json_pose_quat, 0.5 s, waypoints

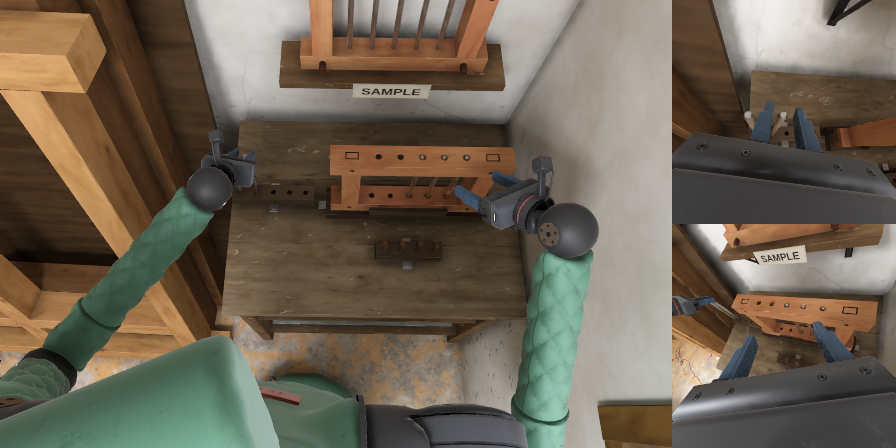R 549 -390 421, 66 44 -61, 45 -88 -15, 78. L 697 107 251, 73 -15 -67, -20 -98 0, 28. Base. Camera 141 -118 1271, 35 0 -94, 2 -100 0
{"right": {"position": [0.549, -0.390, 0.421], "rotation": [0.168, -0.879, -0.176, -0.410], "gripper": 0.078}, "left": {"position": [0.697, 0.107, 0.251], "rotation": [0.040, 0.908, -0.091, 0.407], "gripper": 0.028}, "base": [0.000, 0.000, 0.000]}

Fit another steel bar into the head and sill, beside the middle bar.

{"right": {"position": [0.548, -0.390, 0.422]}, "left": {"gripper": 0.000}}
